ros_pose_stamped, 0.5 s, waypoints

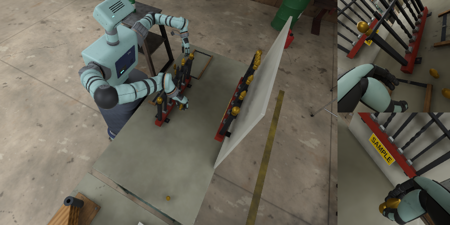R 514 -84 216, 1 0 -100, 99 12 1, 8, tips 13 28 104, 22 48 105, 5 48 105. L 302 422 142, -1 0 -100, -82 57 0, 32, tips 13 -17 104, 20 -62 105, 5 -62 105. Base. Camera 694 -620 1015, -23 49 -84, 88 48 4
right_pose: {position: {x: 0.5142, y: -0.0844, z: 0.2165}, orientation: {x: 0.664, y: 0.748, z: 0.001, w: 0.004}}
right_gripper: {position: 0.0078}
right_thumb: {thumb_x: 0.0125, thumb_y: 0.0275, thumb_z: 0.1041}
right_index: {index_x: 0.0216, index_y: 0.0481, index_z: 0.1055}
right_middle: {middle_x: 0.0050, middle_y: 0.0479, middle_z: 0.1049}
left_pose: {position: {x: 0.3016, y: 0.4220, z: 0.1415}, orientation: {x: 0.461, y: -0.887, z: 0.000, w: 0.003}}
left_gripper: {position: 0.0320}
left_thumb: {thumb_x: 0.0127, thumb_y: -0.0172, thumb_z: 0.1042}
left_index: {index_x: 0.0198, index_y: -0.0618, index_z: 0.1051}
left_middle: {middle_x: 0.0052, middle_y: -0.0619, middle_z: 0.1051}
base: {forward: 0.0000, left: 0.0000, turn_left: 0.000}

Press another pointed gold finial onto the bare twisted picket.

right_pose: {position: {x: 0.4407, y: -0.0159, z: 0.2978}, orientation: {x: 0.563, y: 0.826, z: -0.001, w: 0.000}}
right_gripper: {position: 0.0000}
right_thumb: {thumb_x: 0.0152, thumb_y: 0.0461, thumb_z: 0.0971}
right_index: {index_x: 0.0182, index_y: 0.0371, index_z: 0.1009}
right_middle: {middle_x: 0.0044, middle_y: 0.0404, middle_z: 0.1010}
left_pose: {position: {x: 0.3015, y: 0.4217, z: 0.1417}, orientation: {x: 0.461, y: -0.887, z: 0.000, w: 0.003}}
left_thumb: {thumb_x: 0.0129, thumb_y: -0.0172, thumb_z: 0.1042}
left_index: {index_x: 0.0198, index_y: -0.0617, index_z: 0.1051}
left_middle: {middle_x: 0.0047, middle_y: -0.0624, middle_z: 0.1049}
base: {forward: 0.0000, left: -0.0001, turn_left: 0.000}
